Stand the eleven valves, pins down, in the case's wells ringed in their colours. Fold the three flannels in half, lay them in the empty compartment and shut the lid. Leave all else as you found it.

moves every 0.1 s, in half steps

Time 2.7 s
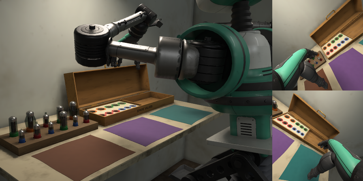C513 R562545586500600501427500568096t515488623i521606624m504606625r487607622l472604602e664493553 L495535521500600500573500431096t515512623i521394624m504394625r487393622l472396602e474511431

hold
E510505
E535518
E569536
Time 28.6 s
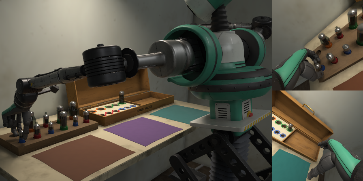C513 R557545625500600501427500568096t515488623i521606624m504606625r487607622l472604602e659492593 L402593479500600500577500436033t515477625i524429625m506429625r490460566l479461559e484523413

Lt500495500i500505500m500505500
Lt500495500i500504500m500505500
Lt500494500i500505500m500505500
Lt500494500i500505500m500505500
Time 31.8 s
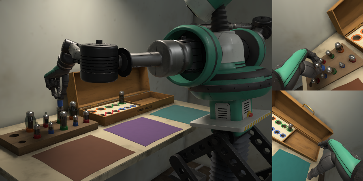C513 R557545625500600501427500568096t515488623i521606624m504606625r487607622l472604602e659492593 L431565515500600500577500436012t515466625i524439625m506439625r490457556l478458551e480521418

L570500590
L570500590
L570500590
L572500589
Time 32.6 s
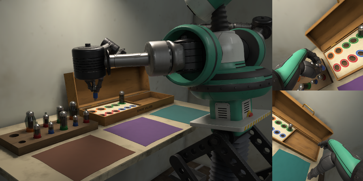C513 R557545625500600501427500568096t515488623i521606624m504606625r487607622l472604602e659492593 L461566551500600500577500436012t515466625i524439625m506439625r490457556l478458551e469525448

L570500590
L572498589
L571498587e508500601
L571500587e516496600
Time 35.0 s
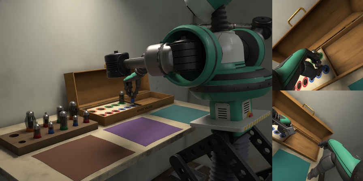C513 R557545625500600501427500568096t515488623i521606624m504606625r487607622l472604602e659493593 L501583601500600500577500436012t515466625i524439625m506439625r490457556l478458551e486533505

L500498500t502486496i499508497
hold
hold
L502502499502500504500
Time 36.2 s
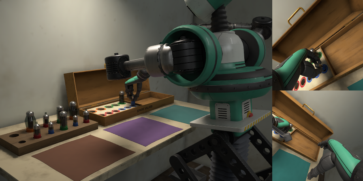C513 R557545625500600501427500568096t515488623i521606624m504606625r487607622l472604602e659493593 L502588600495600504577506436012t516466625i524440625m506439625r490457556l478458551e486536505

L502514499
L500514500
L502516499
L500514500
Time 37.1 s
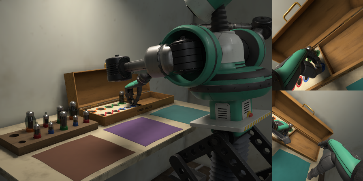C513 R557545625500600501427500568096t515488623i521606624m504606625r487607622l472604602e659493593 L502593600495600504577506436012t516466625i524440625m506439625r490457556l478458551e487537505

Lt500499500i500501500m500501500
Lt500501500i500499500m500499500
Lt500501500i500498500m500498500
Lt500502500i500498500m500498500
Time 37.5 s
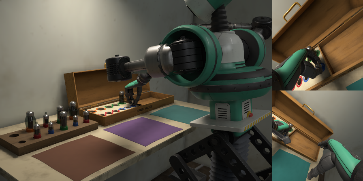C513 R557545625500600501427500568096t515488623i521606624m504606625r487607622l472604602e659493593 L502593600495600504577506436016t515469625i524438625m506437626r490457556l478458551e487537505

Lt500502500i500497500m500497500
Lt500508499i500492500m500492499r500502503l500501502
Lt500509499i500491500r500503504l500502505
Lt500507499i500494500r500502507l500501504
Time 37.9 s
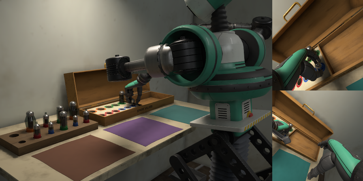C513 R557545625500600501427500568096t515488623i521606624m504606625r487607622l472604602e659493593 L502593600495600504577506436032t515476624i524430625m506430625r490459559l478460555e487537505

hold
Lr500500504l501500502
Li499500500
Lr500500502l500500502
Lr500500502l500500502
hold
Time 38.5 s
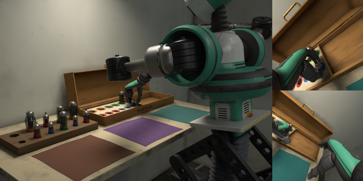C513 R557545625500600501427500568096t515488623i521606624m504606625r487607622l472604602e659493593 L502593600495600504577506436034t515478624i523429625m506429625r490460566l478460558e487537505

hold
L500484500499500498500t500506500i500493500m500493500l501501501
L500466500t500512500i500488500m500487500
L498440501498500496500t500512500i500487500m500487500
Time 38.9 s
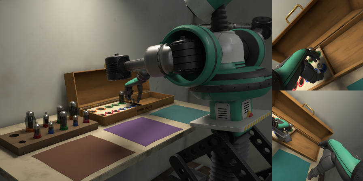C513 R557545625500600501427500568096t515488623i521606624m504606625r487607622l472604602e659493593 L502588600496600503577505436051t515486624i523420625m506420625r490460566l479461560e487536505

L497422499496500495500t500508500e492462501
L495412498496500495500e492456501
L487412490496500495500e489458494
L464436467
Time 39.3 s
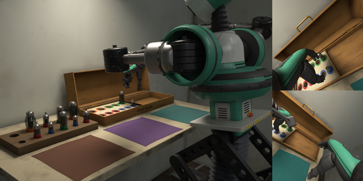C513 R557545625500600500427500568096t515488623i521606624m504606625r487607622l472604602e659493593 L500570599499600501577501436062t515491624i523415625m506415625r490460566l479461560e485528504

L437464444
L420488428
L415496423e452498412
L415500421e459496409
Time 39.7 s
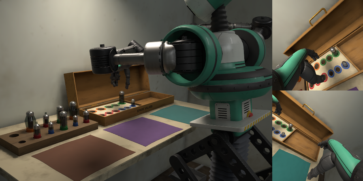C513 R557545625500600500427500568096t515488623i521606624m504606625r487607622l472604602e659493593 L483568584500600501577501436062t515492624i523415625m506415625r490460566l479461560e475527489

L415498423e468498407
L417498422e475498409
L416500420e482498410
L415500421e488500410
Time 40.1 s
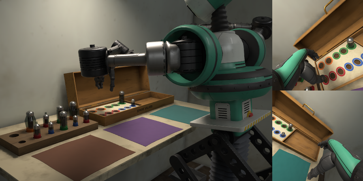C513 R557545625500600500427500568096t515488623i521606624m504606625r487607622l472604602e659493593 L468568570500600501577501436062t515492624i523415625m506415625r490460566l479461560e469526469

L415500423e494496414
L415502423497500499500
L415500421
L415498421
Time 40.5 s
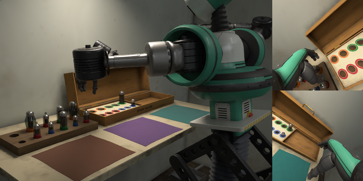C513 R557545625500600500427500568096t515488623i521606624m504606625r487607622l472604602e659493593 L448568552500600500577500436062t515492624i523415625m506415625r490460566l479461560e468526452

L415498423
L415500423
L417500422e513492444
L416500420e514488451
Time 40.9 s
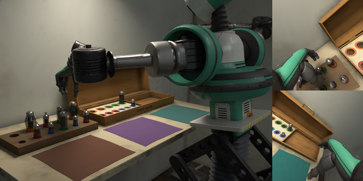C513 R557545625500600500427500568096t515488623i521606624m504606625r487607622l472604602e659493593 L430568536501600500577500436062t515492624i523415625m506415625r490460566l479461560e471525439

L415498421
L415500421
L417500422
L417500422499500503500
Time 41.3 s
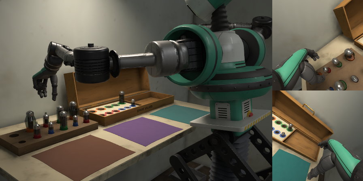C513 R557545625500600501427500568096t515488623i521606624m504606625r487607622l472604602e659492593 L412568519501600500577500436062t515492624i523415625m506415625r490460566l479461560e473524431

L421504425
L435522438
L454542457
L475560478
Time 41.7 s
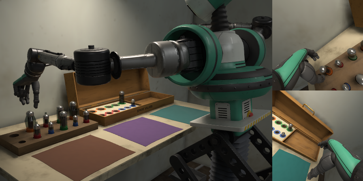C513 R557545625500600501427500568096t515488623i521606624m504606625r487607622l472604602e659492593 L399574508500600500577500436062t515492624i523415625m506415625r490460566l479461560e474525429

L492568492
L502566499
L502556499e496504506
L502542499500500500500e496502506
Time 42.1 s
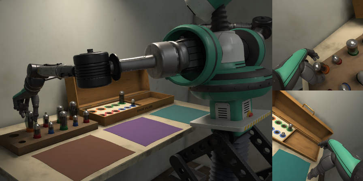C513 R557545625500600501427500568096t515488623i521606624m504606625r487607622l472604602e659492593 L399587508500600500577500436062t515492624i523415625m506415625r490460566l479461560e474527430

L500528500
L500516500
hold
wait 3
Lt500494500i500505500m500505500
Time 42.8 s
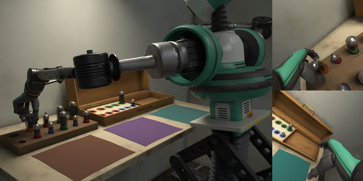C513 R557545625500600501427500568096t515488623i521606624m504606625r487607622l472604602e659492593 L399590508500600500577500436062t515492624i523415625m506415625r490460566l479461560e474528430

hold
Lt500494500i500505500m500505500
Lt500496500i500505500m500504500
Lt500496500i500505500m500504500
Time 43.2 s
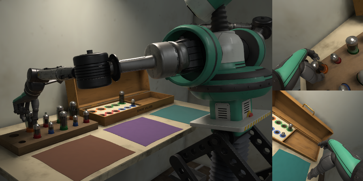C513 R557545625500600501427500568096t515488623i521606624m504606625r487607622l472604602e659493593 L399590508500600500577500436050t515485624i523421625m506421625r490460566l479461560e474528430

Li500505500m500504500
Lt500496500i500505500m500504500
Li500505500m500504500
Lt500496500i500505500m500504500
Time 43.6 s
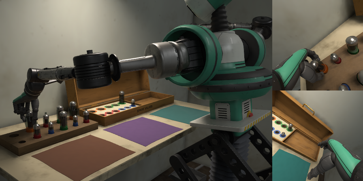C513 R557545625500600501427500568096t515488623i521606624m504606625r487607622l472604602e659493593 L399590508500600500577500436040t515482624i523427625m506426625r490460566l479461560e474528430

Lt500501500i500505500m500504500
Li500499500m500504500
Lt500497500i500501500m500499500
Lt501489499i500503499m500501500r500500498l500500499
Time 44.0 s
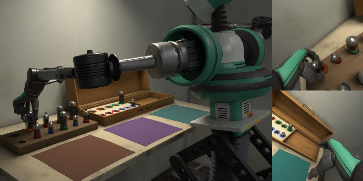C513 R557545625500600501427500568096t515488623i521606624m504606625r487607622l472604602e659493593 L399590508500600500577500436040t515483624i524429625m506429625r490460566l479461560e474528430

Lt501485498i500507499m500503499r500500497l500500497
Lm500505499l501500497
Lt501487497i499508498m500507498r500500497
Lr500500497l501499497
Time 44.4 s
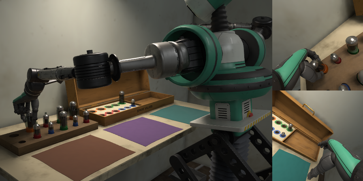C513 R557545625500600501427500568096t515488623i521606624m504606625r487607622l472604602e659493593 L399590508500600500577500436036t515480624i524429626m506428625r490460563l479461557e474528430

Li499508498
Lt501486497r500500497l500500498
L502492499t501485497r500500497l500500498
L502480499l500500498
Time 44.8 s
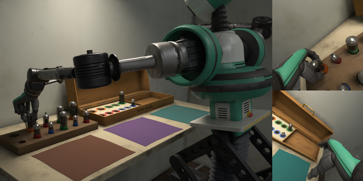C513 R557545625500600501427500568096t515488623i521606624m504606625r487607622l472604602e659493593 L399589508500600500577500436036t515480624i524430625m506429625r490460559l479460554e474528430

L500464500r500499498l500499498
L500454500
L500440500
L498420501m500507498r499499499l500499499
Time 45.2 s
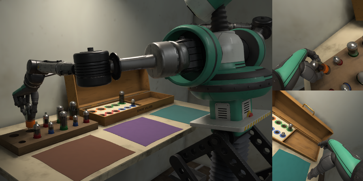C513 R557545625500600501427500568096t515488623i521606624m504606625r487607622l472604602e659493593 L399580508500600500577500436036t515480624i524430625m506429625r490459558l479460552e474526429

L506408510
L521406528
L539428551r500499499
L556462572
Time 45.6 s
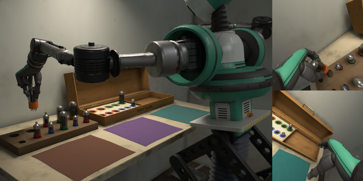C513 R557545625500600501427500568096t515488623i521606624m504606625r487607622l472604602e659492593 L403563513500600500576500436036t515480624i524430625m506429625r490458557l478459551e474523431

L566488585e488494529
L571496592
L571498592
L570500590
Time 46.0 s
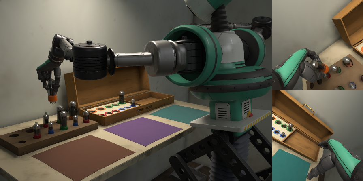C513 R557545625500600501427500568096t515488623i521606624m504606625r487607622l472604602e659493593 L418561531500600500576500436036t515480624i524430625m506429625r490458556l478459551e471522438

L570500590
L570498590502500499500
L570498590e491498560
L572500589t502485497r500499499e492494568
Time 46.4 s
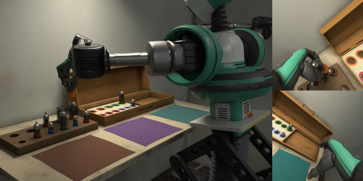C513 R557545625500600501427500568096t515488623i521606624m504606625r487607622l472604602e659493593 L433561550500600500577500436036t515480624i524430625m507429625r490458556l478459551e468523450

L572500589
L570500588
L570498588
L570500588
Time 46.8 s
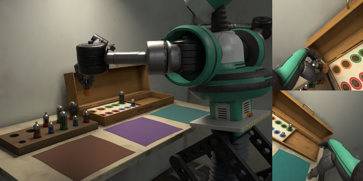C513 R557545625500600501427500568096t515488623i521606624m504606625r487607622l472604602e659493593 L448561568500600500577500436036t516480624i524430625m506429625r490457556l478459551e468523467

L564514579e514500581
L553540564e516508563
L535562542e512522538
L517576519e507532517
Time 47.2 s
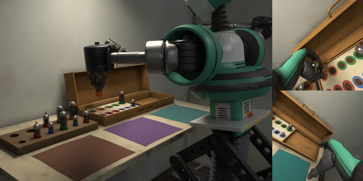C513 R557545625500600501427500568096t515488623i521606624m504606625r487607622l472604602e659492593 L459569582500600499577500436036t516480624i524430625m506429625r490457556l478459551e472525480

L503568503e503528503
L500548500
L499526498
L502510499
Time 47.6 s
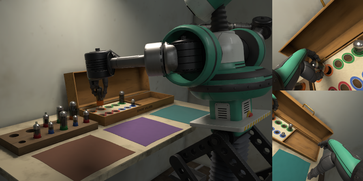C513 R557545625500600501427500568096t515488623i521606624m504606625r487607622l472604602e659493593 L459580583500600500577500436036t516480624i524430625m506429625r490457556l478459551e472530481

hold
hold
hold
L501506497503500501500
L505512496503500503500
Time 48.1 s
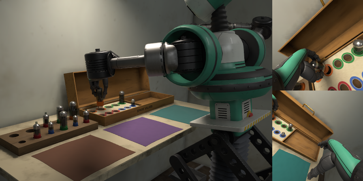C513 R557545625500600501427500568096t515488623i521606624m504606625r487607622l472604602e659493593 L459580583500600500577501436036t516480624i524430625m506429625r490457556l478459551e472530480

L506516498
L502514499501500502500
L500514500
L500514500
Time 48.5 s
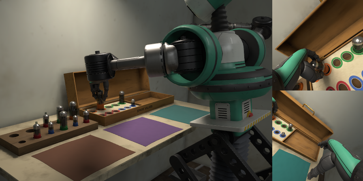C513 R557545625500600501427500568096t515488623i521606624m504606625r487607622l472604602e659493593 L460584582498600501577502436036t516480624i524430625m506429625r490457556l478459551e472532480

L500514500
L500514500
L502516499
L502514499
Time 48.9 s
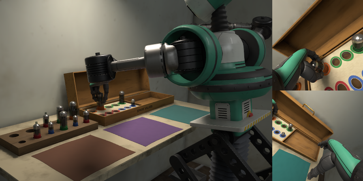C513 R557545625500600501427500568096t515488623i521606624m504606625r487607622l472604602e659493593 L460587582498600501577502436036t516480624i524430625m506429625r490457556l478459551e473534480

L500512500
L500510500
L499508498
hold
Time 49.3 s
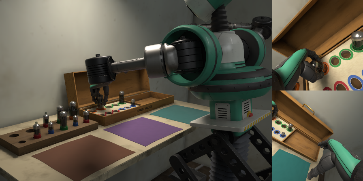C513 R557545625500600501427500568096t515488623i521606624m504606625r487607622l472604602e659493593 L460589583498600502577502436036t516480624i524430625m506429625r490457556l478459551e473535480

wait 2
Lt501492499i499504499m500504499
Lt500501500i500501500m500501500
Li500499500m500499500
Lt500501500i500498500m500498500
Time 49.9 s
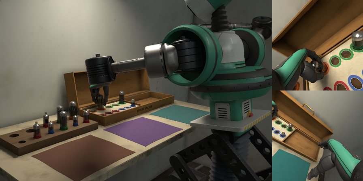C513 R557545625500600501427500568096t515488623i521606624m504606625r487607622l472604602e659493593 L460589582498600501577502436038t516482624i524429625m507428625r490457556l478459551e473535480

Lt500501500i500497500m500497500
Lt500502500i500497500m500497500
Lt499507500i500492500m500492500r500502504l500500502
Lt499505500l500501503
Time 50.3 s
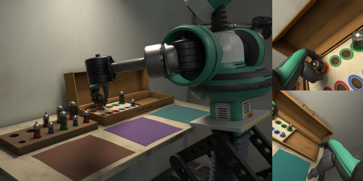C513 R557545625500600501427500568096t515488623i521606624m504606625r487607622l472604602e659493593 L460590582498600501577502436046t516484624i524424625m507424625r490458556l478459551e473535480

Lr500502507l501502506
Li499498500l500501504
Lr500500504l500500502
Lr500500502l500500502
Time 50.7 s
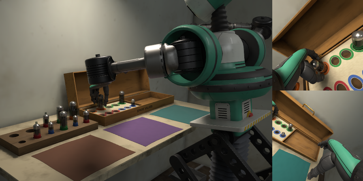C513 R557545625500600501427500568096t515488623i521606624m504606625r487607622l472604602e659493593 L460590582498600501577502436054t515488624i524419625m507419625r490459564l478460557e473535480

Lr500500502
Lr500500502
Ll500500501
hold
Ll501500501
L502492499
L500478500
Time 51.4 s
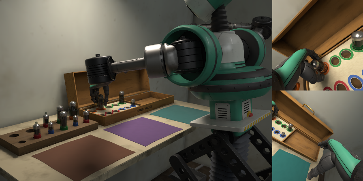C513 R557545625500600501427500568096t515488623i521606624m504606625r487607622l472604602e659493593 L460589582498600501577502436054t515488624i523419625m507419625r490459566l479461559e473535480

L500454500
L500432500499500498500e494466502
L494420492497500497500
L485422476
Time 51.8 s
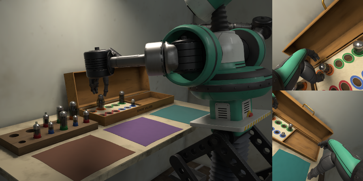C513 R557545625500600500427500568096t515488623i521606624m504606625r487607622l472604602e659492593 L459575581499600500577501436054t515488624i523419625m507419625r490459566l479460559e472529480

L472440449
L460470421
L451492404e486492404
L448500398499500498500
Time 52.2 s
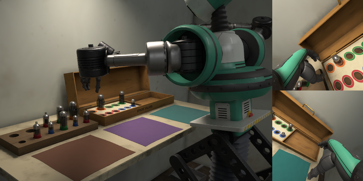C513 R557545625500600500427500568096t515488623i521606624m504606625r487607622l472604602e659493593 L450569564499600500577501436054t515488624i523419625m507419625r490459566l479460559e468526465

L448498398
L448498398
L448500398
L449500400
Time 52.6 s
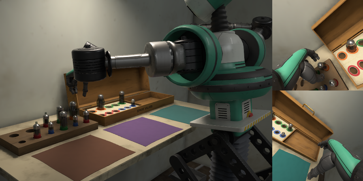C513 R557545625500600500427500568096t515488623i521606624m504606625r487607622l472604602e659493593 L439569543500600500577500436054t515488624i523419625m507419625r490459566l479460559e469525445

L448498398
L448500398e527482419
L448500398
L449500400
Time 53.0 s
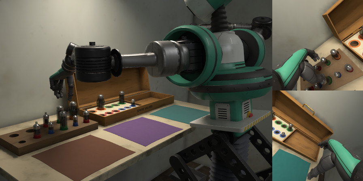C513 R557545625500600500427500568096t515488623i521606624m504606625r487607622l472604602e659493593 L428569522500600500577500436054t515488624i523419625m507419625r490459566l479460559e475523427

L449500400
L448500398
L448500398
L450502402498500501500
